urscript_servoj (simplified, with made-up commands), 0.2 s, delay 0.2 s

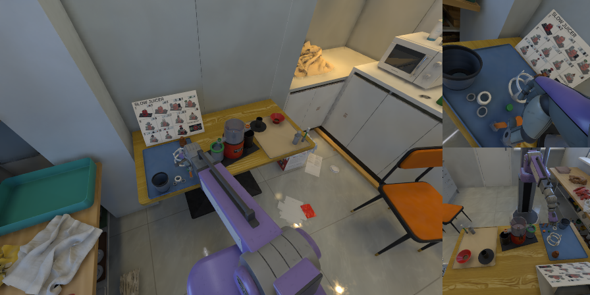R joints -9 74 71 5 -44 -8, 654 121 830, -11 -3 -99, 96 26 -11, 21, tips 16 20 107, 16 76 108, 7 36 86, -9 32 78, -18 32 69. Torso joints 694. Base. Head -20 49. Camera 29 144 1672, 62 -23 -75, -35 -94 0
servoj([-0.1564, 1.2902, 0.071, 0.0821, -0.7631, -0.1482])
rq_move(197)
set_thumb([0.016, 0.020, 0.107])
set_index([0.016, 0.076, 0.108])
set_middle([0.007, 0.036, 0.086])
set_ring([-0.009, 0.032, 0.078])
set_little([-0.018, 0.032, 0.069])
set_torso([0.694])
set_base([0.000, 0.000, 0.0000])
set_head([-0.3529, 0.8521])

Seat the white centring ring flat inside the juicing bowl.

servoj([-0.3166, 1.1620, 0.084, -0.2936, -0.5615, 0.4587])
rq_move(185)
set_thumb([0.016, 0.017, 0.106])
set_index([0.016, 0.080, 0.105])
set_middle([0.006, 0.036, 0.086])
set_ring([-0.009, 0.031, 0.078])
set_little([-0.018, 0.032, 0.071])
